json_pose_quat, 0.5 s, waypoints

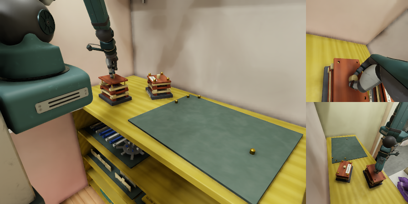R 532 296 144, -10 -6 -99, 85 51 -11, 8, tips 16 30 125, 16 61 126, 6 45 63. Base. Camera -106 -461 424, 72 55 -42, 60 -80 -1
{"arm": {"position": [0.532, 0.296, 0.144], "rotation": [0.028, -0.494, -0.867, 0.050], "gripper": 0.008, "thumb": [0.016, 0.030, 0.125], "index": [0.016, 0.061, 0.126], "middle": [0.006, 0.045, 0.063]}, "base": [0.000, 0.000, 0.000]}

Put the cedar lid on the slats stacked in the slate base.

{"arm": {"position": [0.532, 0.296, 0.141], "rotation": [0.024, -0.486, -0.872, 0.055], "gripper": 0.000, "thumb": [0.017, 0.039, 0.122], "index": [0.017, 0.052, 0.122]}}
